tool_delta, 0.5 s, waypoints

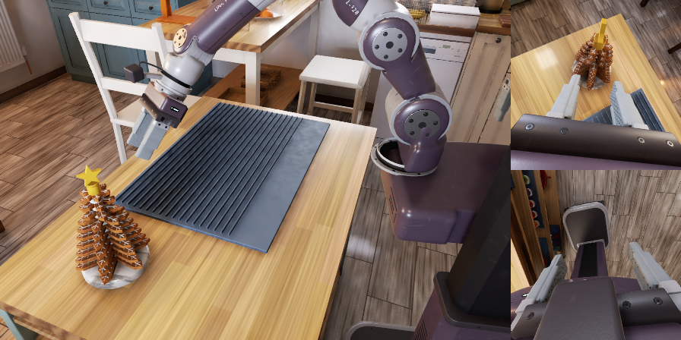R 632 419 795, 0 100 0, 99 0 -14, 94. L -228 410 641, -51 79 -33, -53 1 85, 45. Base. Camera 693, 0 59 81, 100 -1 0

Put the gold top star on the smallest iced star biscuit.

done
